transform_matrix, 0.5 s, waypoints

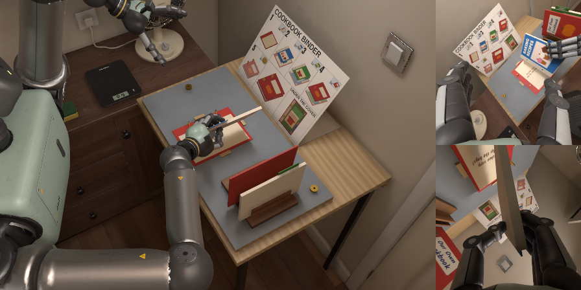R 513 255 204, 51 75 -41, -45 64 62, 3, tips 0 -10 143, 23 10 146, 0 10 147, -23 10 147. L 392 433 401, 75 -1 -66, -35 -86 -38, 126, tips 0 76 145, 23 -74 147, 0 -74 147, -23 -74 147. Base. Camera 461 -538 1195, 4 59 -81, 100 -7 0
right matrix: -0.729 -0.454 0.512 0.513 0.129 0.644 0.755 0.255 -0.672 0.616 -0.411 0.204; gripper: 0.003; thumb: 0.000 -0.010 0.143; index: 0.023 0.010 0.146; middle: 0.000 0.010 0.147; ring: -0.023 0.010 0.147
left matrix: 0.558 -0.350 0.753 0.392 -0.518 -0.855 -0.013 0.433 0.648 -0.383 -0.658 0.401; gripper: 0.126; thumb: 0.000 0.076 0.145; index: 0.023 -0.074 0.147; middle: 0.000 -0.074 0.147; ring: -0.023 -0.074 0.147
base: 0.000 0.000 0.000

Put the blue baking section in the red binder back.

right matrix: -0.834 -0.376 0.404 0.478 0.324 0.259 0.910 0.320 -0.447 0.890 -0.094 0.162; gripper: 0.000; thumb: 0.000 0.011 0.132; index: 0.023 -0.003 0.140; middle: 0.000 -0.005 0.140; ring: -0.023 -0.006 0.139
